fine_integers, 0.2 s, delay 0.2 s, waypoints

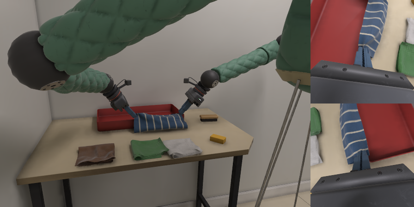R 650 -74 76, 40 48 -78, 85 -51 13, 2. L 763 142 78, -17 -60 -78, -91 39 -11, 3. Base. Camera -55 697 417, 73 -62 -28, -65 -76 0
65019,-7416,7638,-23751,-14247,-9251,235,76281,14201,7837,13717,-21774,6087,254,0,0,0

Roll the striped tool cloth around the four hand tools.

65199,-7500,7542,-23754,-14244,-9251,602,76254,14131,7861,13741,-21801,6074,0,-6,4,1
